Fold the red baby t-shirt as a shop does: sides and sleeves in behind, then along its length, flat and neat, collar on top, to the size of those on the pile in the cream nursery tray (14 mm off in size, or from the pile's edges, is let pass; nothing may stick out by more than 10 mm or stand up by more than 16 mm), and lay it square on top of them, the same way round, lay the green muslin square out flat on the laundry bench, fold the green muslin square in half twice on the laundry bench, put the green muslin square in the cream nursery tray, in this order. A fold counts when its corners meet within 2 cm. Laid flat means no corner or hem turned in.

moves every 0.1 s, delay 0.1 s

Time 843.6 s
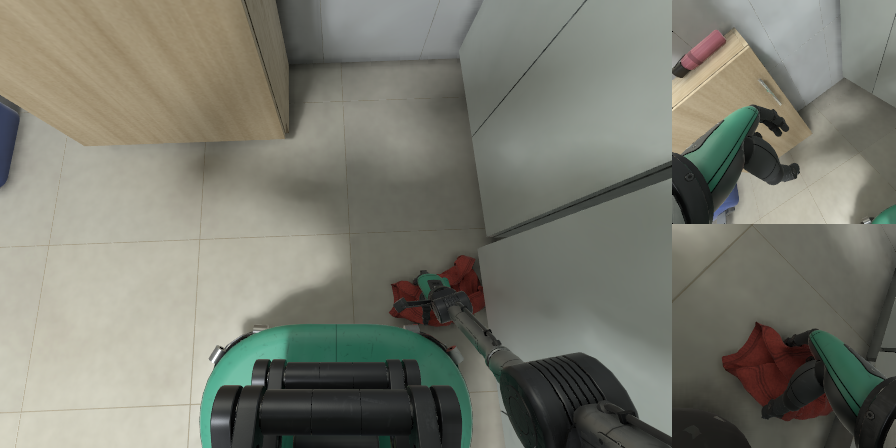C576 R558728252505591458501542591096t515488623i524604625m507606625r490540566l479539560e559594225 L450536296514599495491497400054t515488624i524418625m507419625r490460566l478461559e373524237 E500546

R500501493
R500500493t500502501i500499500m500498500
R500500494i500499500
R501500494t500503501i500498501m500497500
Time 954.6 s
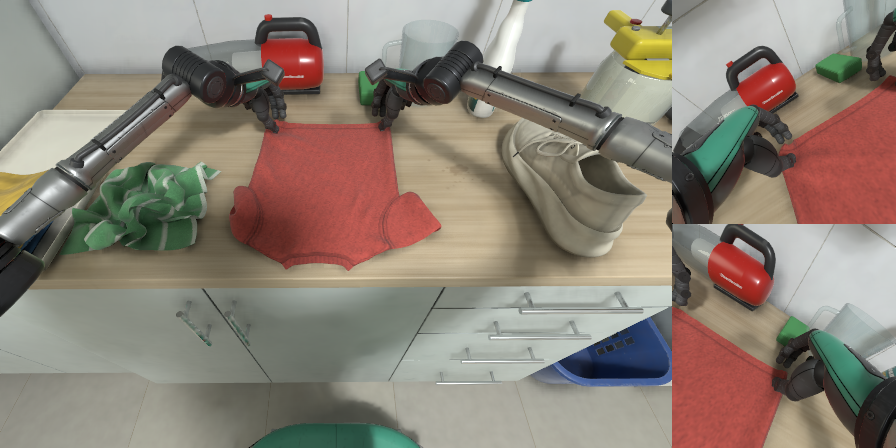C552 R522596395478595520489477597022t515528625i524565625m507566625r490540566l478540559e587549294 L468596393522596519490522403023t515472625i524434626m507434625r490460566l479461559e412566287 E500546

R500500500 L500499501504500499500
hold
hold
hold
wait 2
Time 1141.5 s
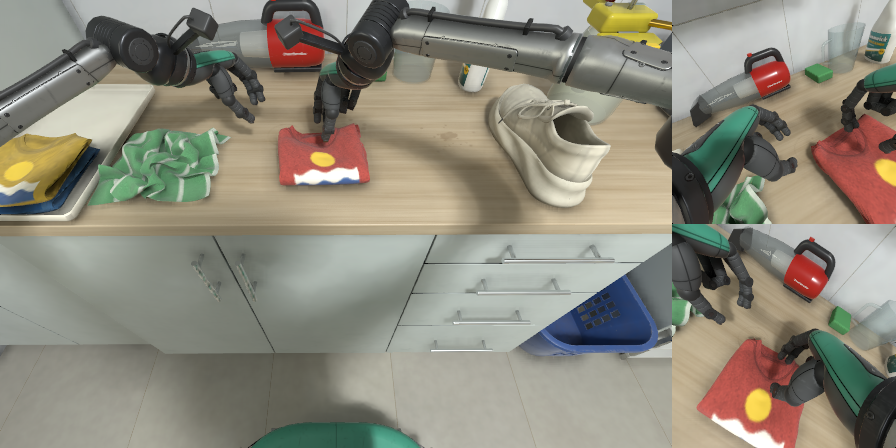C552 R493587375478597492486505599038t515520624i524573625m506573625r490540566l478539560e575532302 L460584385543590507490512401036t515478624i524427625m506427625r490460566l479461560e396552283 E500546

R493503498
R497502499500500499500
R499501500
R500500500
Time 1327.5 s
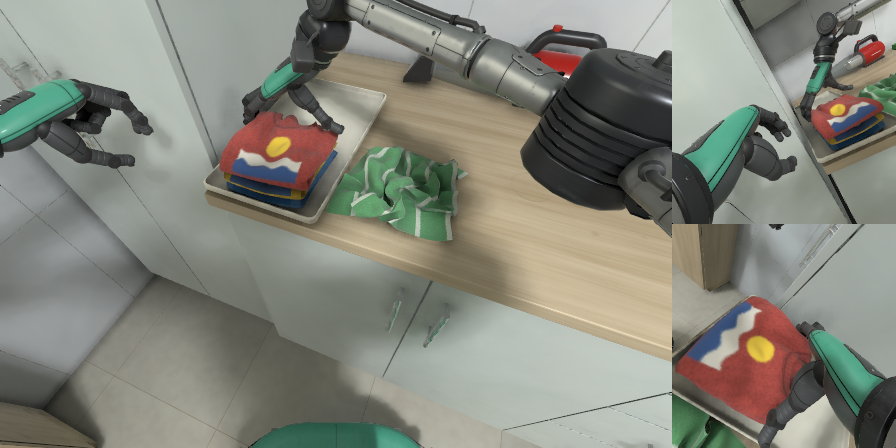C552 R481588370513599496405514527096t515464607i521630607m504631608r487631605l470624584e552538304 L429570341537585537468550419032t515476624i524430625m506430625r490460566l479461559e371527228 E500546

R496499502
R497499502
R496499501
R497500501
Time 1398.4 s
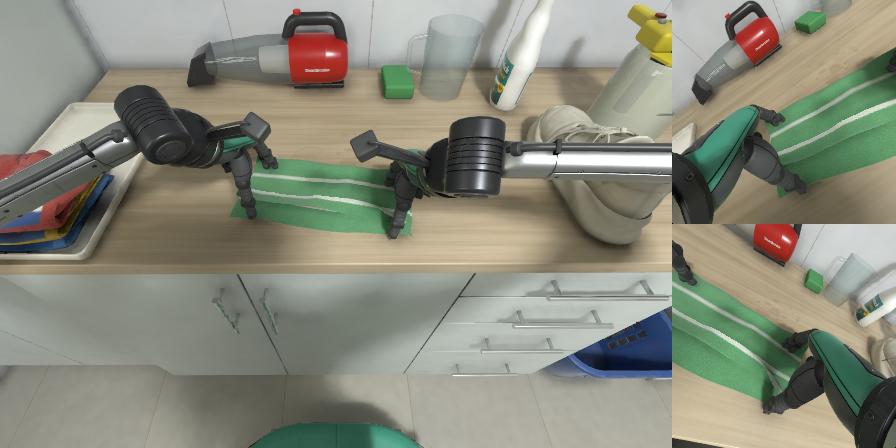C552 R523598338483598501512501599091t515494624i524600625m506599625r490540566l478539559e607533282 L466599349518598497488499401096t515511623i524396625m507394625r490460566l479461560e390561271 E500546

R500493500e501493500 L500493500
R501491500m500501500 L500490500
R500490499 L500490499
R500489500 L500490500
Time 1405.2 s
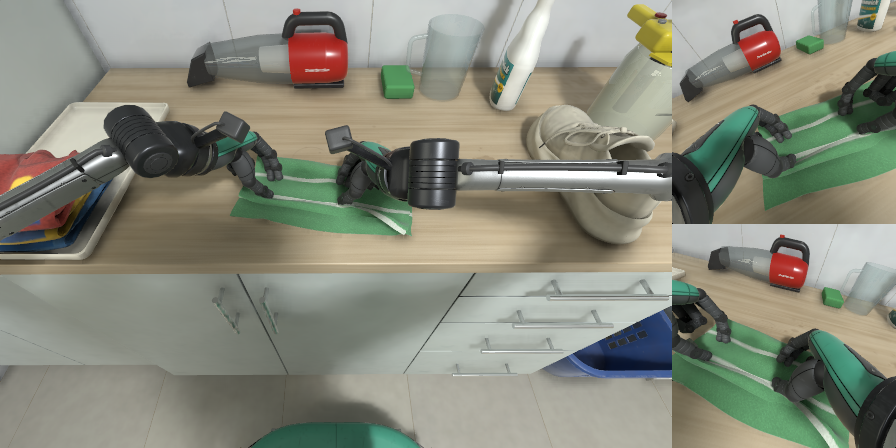C552 R503598347456589512512492599027t516527624i524568626m507570625r490540566l479539560e601540288 L470599350538593500488505401026t515473625i524433626m506431625r490460566l479461560e388563266 E500546

R499501497499500500500t499489499i500506500m500510500 L499501497t500507500i500493500m500490500
R499501497t499493499i500503500m500506500 L499501497499500500500t500503500i500498500m500495501
R499501497499500501500t499489499i500506500m500510500 L500501497t500508500i500493500m500490500
R500501497t499492500 L500500498t500503500i500498500m500495501
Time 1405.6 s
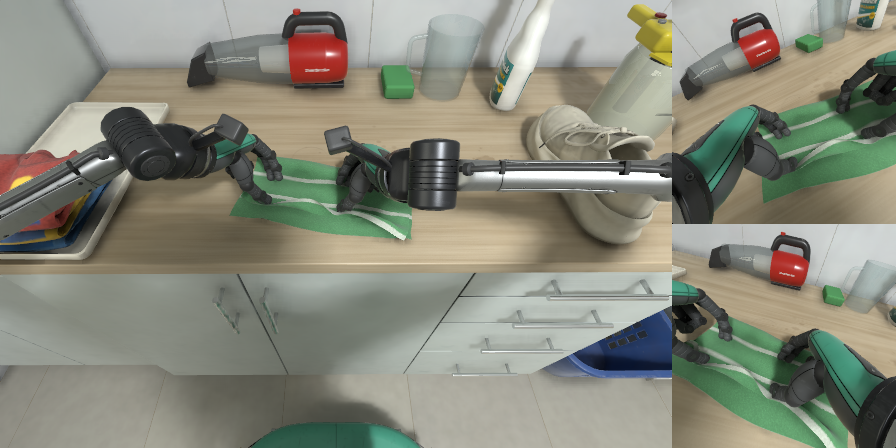C552 R503598345456589511512494599043t515517624i524573625m507578625r490540566l479539560e601540288 L470599349538593500488504401038t515478624i524427626m506423625r490460566l479461560e387563265 E500546

R500501497499500500500t499490500i500506500m499509500 L500500497t500508500i500493500m500491500
R500501498t499492500i500505500 L500500497t500504500i500498500m500496501
R499501498499500500500t499491500i500505500m499507500 L500501498499500500500t500507500i500494500m500493500
R500501497t499492500i500505500m499507501 L500500498t500504500i500497500m500497500
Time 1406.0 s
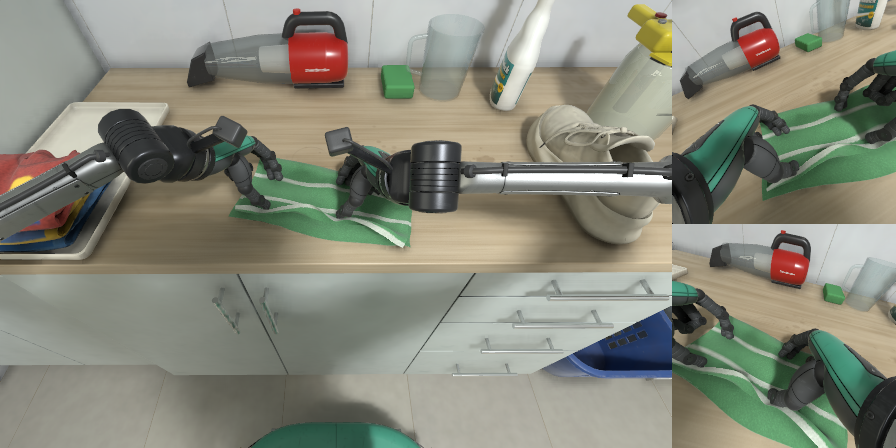C552 R503598344455589510512495599058t515509624i524579625m506585625r490540566l479539560e601540288 L470599347538593499488504401051t515484625i524422626m506416625r490460566l479461560e387562264 E500546

R500501497499500500500t500493500i500505500 L500501497t500507500i500494500m499494500
R500501497t500492500i500506500m500507501 L499501497t500504500i500497500m499497500
R499501498t500496500 L499500497t500507500i500495500m499495500
R499501498t500500501i500505500m499507500 L500500498m500497500
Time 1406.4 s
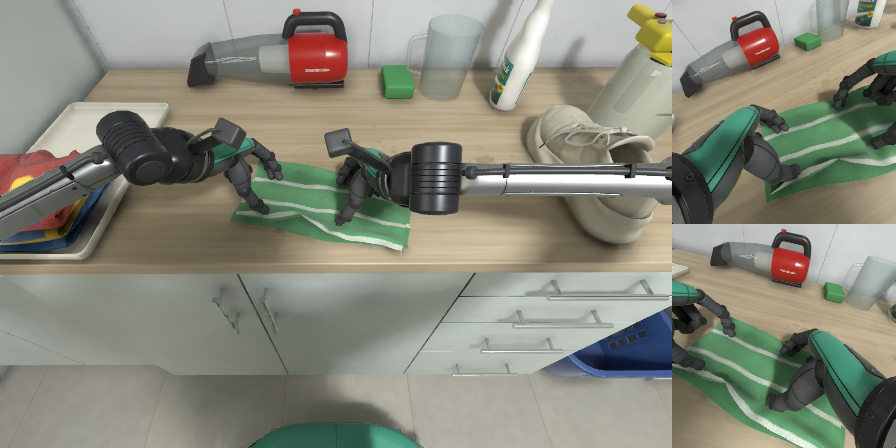C552 R502598342455589509512496599071t515501624i524585625m506590625r490540566l479539560e601540287 L470599346538593499488504401061t515490625i524417626m506411625r490460566l479461560e386562264 E500546

R499501498t500503501 L500501498t500508500i500495500m500495500
R500501497499500500500t500501501i500505500m499506500 L500501498t500504500i500496500
R500501497 L500500497t500505500i500495500m500495501e498496500
R500501498t500496500i500505500m500505500 L500500497t499505499i500495499m500495500
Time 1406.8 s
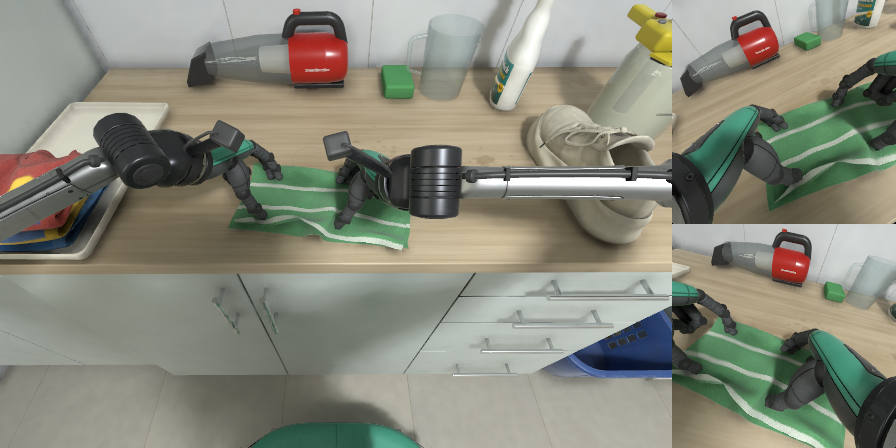C552 R502598341455589509512496599077t515502625i524591626m506596625r490540566l479539560e601540287 L470599345538593499488504401072t515496625i524412626m506407625r490460566l479461560e386562263 E500546

R500501498 L500500498t499507499m500495500
R500501498t500496499 L500500498t500503500i500497500
Rt500498500i500499500m500501500 Lt500501500m500498500
Rt500506500i500496500m500495500r500500499l500500499 Lm500500501
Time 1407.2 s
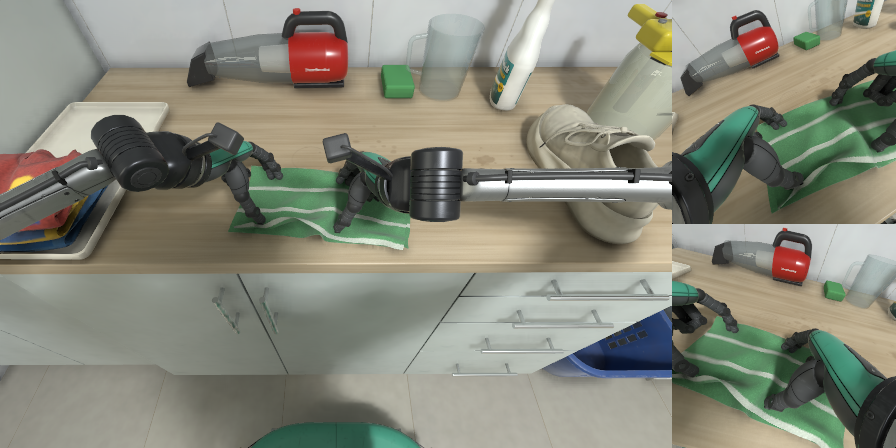C552 R502598340455589509512496599083t515499625i524595626m506600625r490540566l479539560e602541287 L469599344538593499488503401082t515502624i524406625m506402625r490460566l479461560e385561263 E500546

Rt500514501i500492501m500491501r500500497l501500497 Lt500498500i500501500m500499500
Rt500517501i499492501m500489501 Lt500493501i500504500m500504500r500500499l500500499
Rt500511500m499492500r500500497 Lt500487501i500507500m500507500r500500497l501500497
Rt499503500i500498500r500500497l501500497 Lt500487500i500507500m500508500
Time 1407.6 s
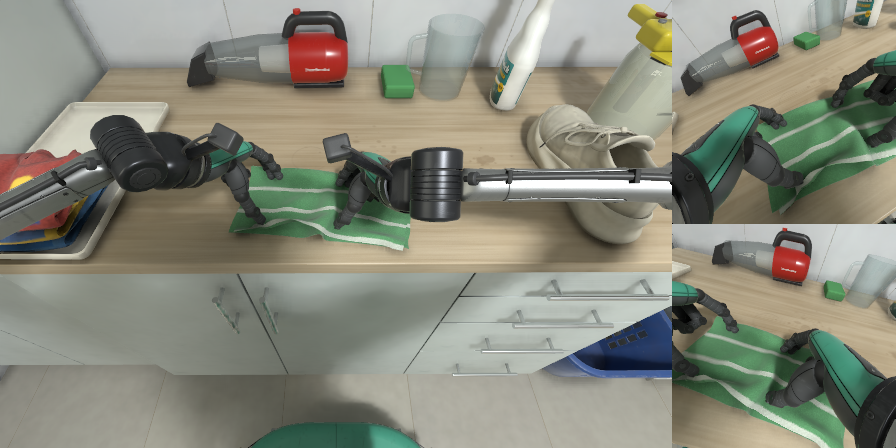C552 R502598340455589509512496599067t516509626i523588626m507594625r490540564l479539557e602541287 L469599344538593499488503401080t515499624i524407625m506402625r490460566l479461560e385561263 E500546

Rt499498499 Lt500492500r500500497
Ri501498499m500497500r500500497 Li500503500m500504500r500500497l501500497
Rt499496499i500499499r500501498l500501498 Lt500499500i500504500m500505500
Rt500498499i500498499m500497500l499501499 Li500503500m500504500r500499497l500499498
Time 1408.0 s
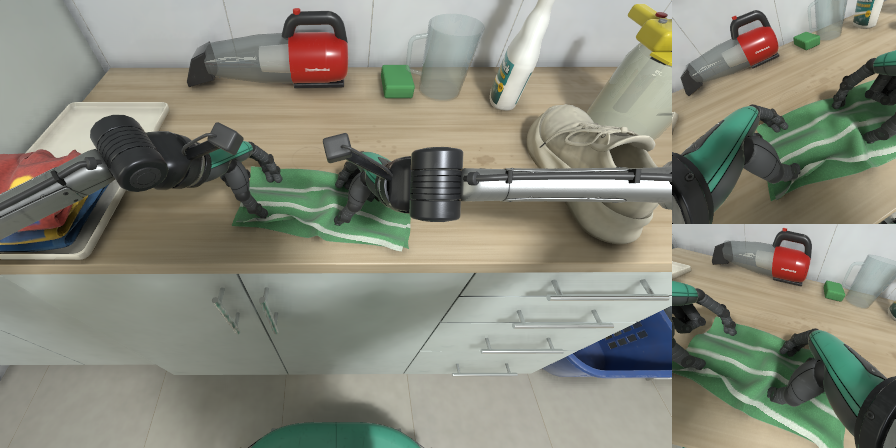C552 R502598340455589509512496599061t516512625i523586626m507590625r490540561l479539555e602541287 L469599344538593499488503401061t515488625i524414625m506409625r490460562l479461556e385561263 E500546

R499501499m499496501r499501501l500501501 Lt500500499r500499499
Rm499496500l500500502 Li500501500m500502500l500499501
Ri500499500r500500503l500499502 Li500501500r500499502l500500502
Rt499496500i500504500m500498500r500499505l500499504 Lm500502500r500500502
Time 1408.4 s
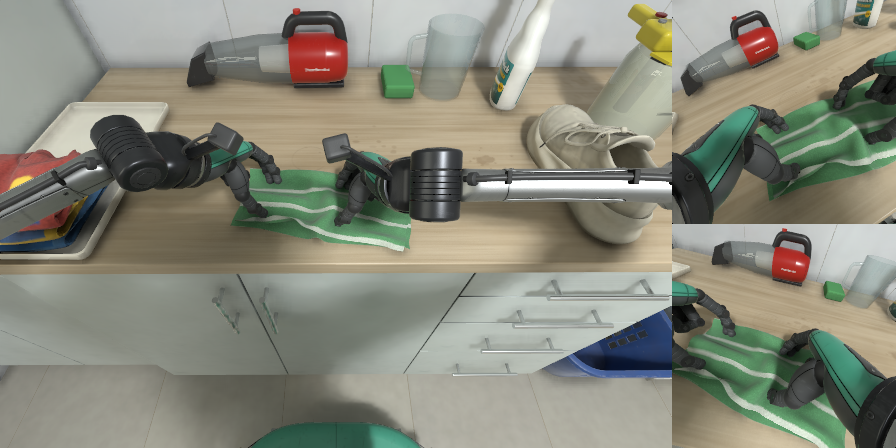C552 R502598340455589509512496599061t516510624i523584625m507589625r490541561l479540555e602541287 L469599344538593499488503401058t515487624i524417625m506412625r490459560l479460554e385561263 E500546

Rt499490500i500510500m500505500r500499505l500499504 Li500501500r500500502l500501502
Rt500488500i500512500m499509500r500500502 Lr500500502
Rm499510500r500500501 Li500501500
Rm499509500 Ll500500501
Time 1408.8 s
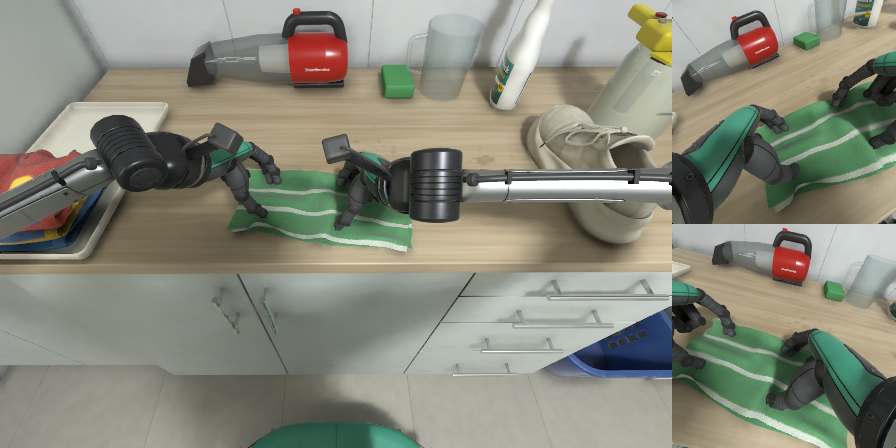C552 R502598340455589509512496599075t515502624i523592625m507591625r490540566l478539559e602541287 L469599344538593499488503401057t515488624i524418626m506413625r490459563l479461557e385561263 E500546

Rt500499500
Rm499504501 Lm500502500
Rm499502501 Lt500504500i500497500r500500502l500500502
Lt500509500i500491500m500495500
Lt500512500i500488500m500490500
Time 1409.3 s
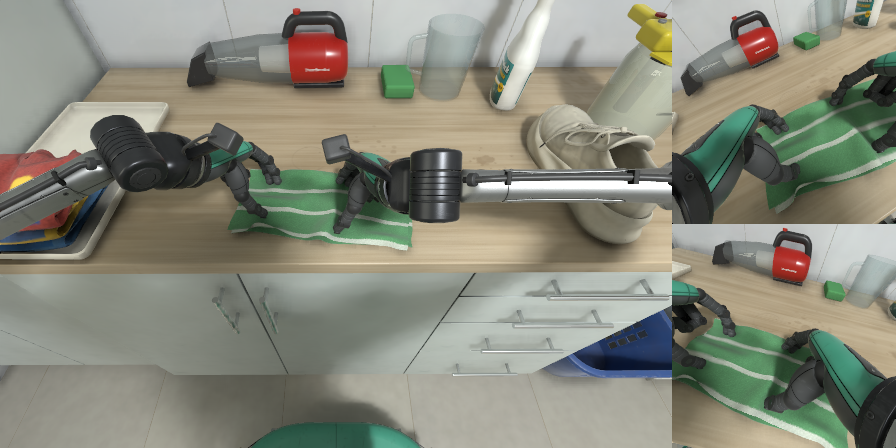C552 R502598340455589509512496599083t515499624i523596625m506598625r490540566l478539559e602541287 L469599344538593499488503401057t515488624i524418626m507414625r490459564l478461558e385561263 E500546

Rt500499500m499501500 Lm500489500r500501501
Rm499500500 Lm499491500
Lm499496500
Rm499500500 Lm500501500
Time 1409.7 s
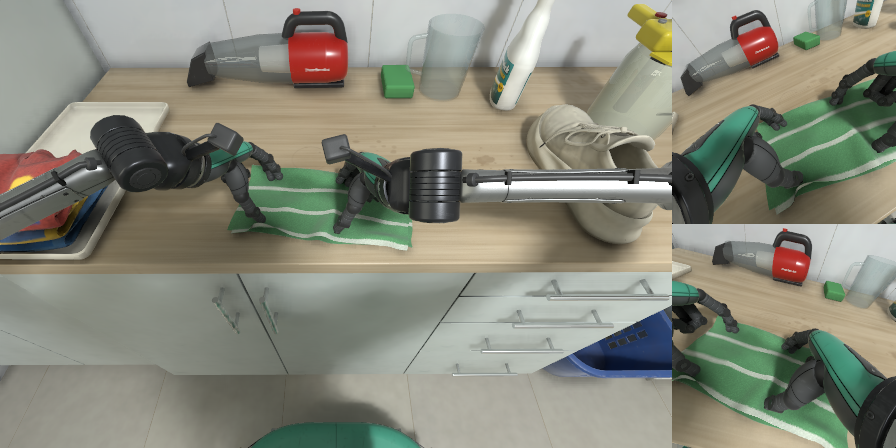C552 R502598340455589509512496599083t515498624i523596625m506598625r490540566l478539559e602541287 L469599344538593499488503401080t515500624i524406626m506404625r490460566l478461560e385561263 E500546

R500500500m499499500
R500499500 L500498500m500503500
R500497500 L500496500m500502500
R500495500m500498501 L500495500
R500493500m501499500 L500494500
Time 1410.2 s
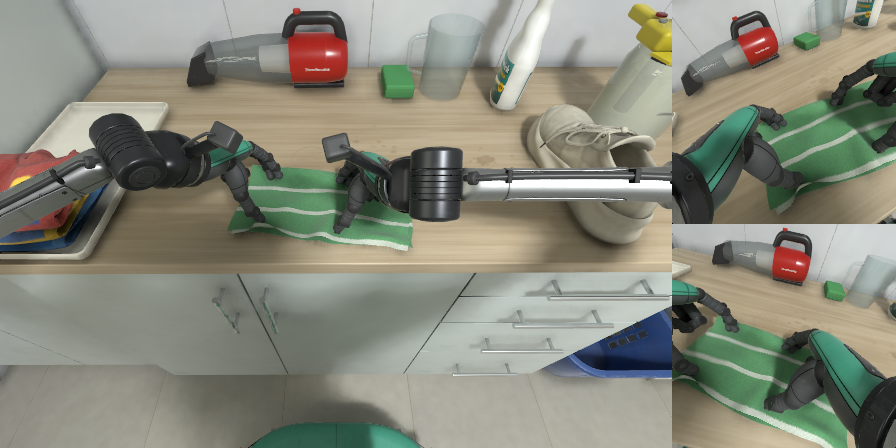C552 R502598340455589508512496599083t515498624i523596625m505597625r490540566l478539559e602540287 L469598344538593499488503401080t515500624i524406626m506405625r490460566l478461560e385560263 E500546

R500493500 L500493500
R500493500 L500493500
R500492500e500493501 L500493500
R500490500t500503500i500498500m500499500 L500491500500500501500t500499500i500501500m500502500
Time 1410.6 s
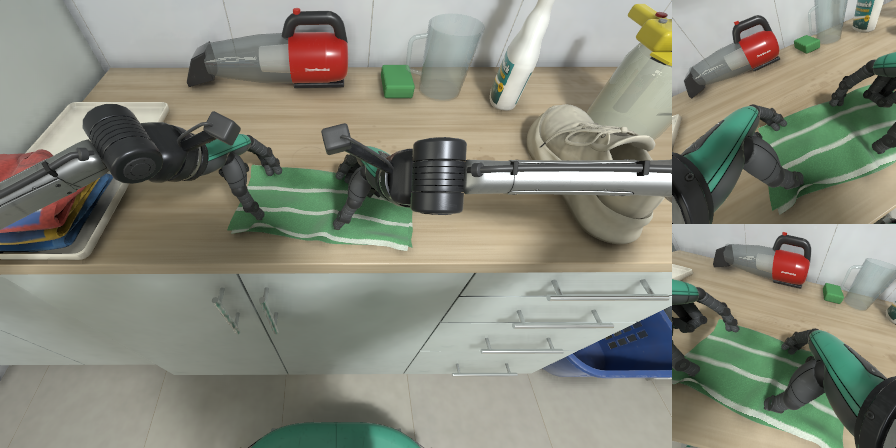C552 R502595340455589508512497599083t515498624i523596625m506596625r490540566l478539559e602539287 L469595344538593499488503401080t515500624i524406626m506405625r490460566l478461560e385560263 E500546

R500490500499499498500t500508501i500496501m500496500r500500499l501500499 L500490500500501502500
R502490501498497496500t500502500i500499500m500499500r500500501l501500500 L499489500499501503500t500497501i500499500m500501500
R504488502498496495500t500511501i500494501m500494500r500500499l501500499 L498488500499502504500t500491501i500503500m500503500r500500499l501500499
R507487503499496494500t500499499i500500499m500498500r500500501l500500501 L497488501499502504500t500496500i500502500r499500500l501500500
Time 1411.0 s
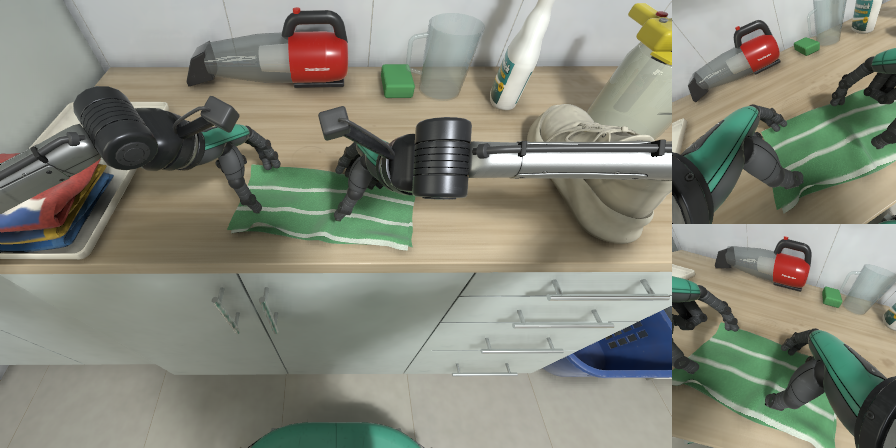C552 R502591340458590506510498600075t515503625i523593626m506593625r490540565l479539559e602535287 L469591344535593498488502401078t515499624i524407626m506407625r490460566l478461560e385558265 E500546

R510487503498496494500t500504500i500499500m500497500 L496488502499502504500i500504500m500503500
R512487504498496494500t501514499i500493500m500492499r500501498l500500499 L494487503499502505500t500499500i500504500m500504500
R514487504498496494500t500501500i500496500m500497500r500501500l501500500 L492486504499501505500t500493500m500504500r500500499
R517486505498496494500t500499499i500496499m500497500l501500500 L491486504499501505500t501481499i499508500m500509499r500500497l500500498
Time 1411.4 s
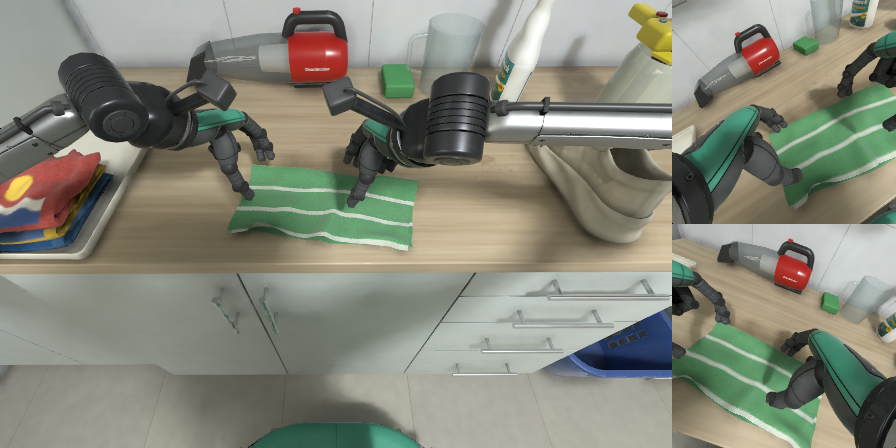C553 R507585341466594502503500600066t515508625i523590626m506589625r490540566l479539559e603531286 L467586345529596496484500401069t515495624i524410626m506410625r490460566l479461559e386556267 E500546

R519486506498496494500t499494500i500499500r500500501l500500501e508486492 L491486504499502505500t500499500i500503500m500503500r501500500l500501500
R520486506498496494500t500499500i501500500 L491486504499502504500t500497500i500503500m500503500l500501500
R520486505498496494500t500507500i500497500m500497500l500500499 L489486504499502504500t499507500m500499501r500500502l500500501
R521487505498496495500t500502500i500498500m500498500l501500500 L488486504499501504500t499502500i500502500m500502501
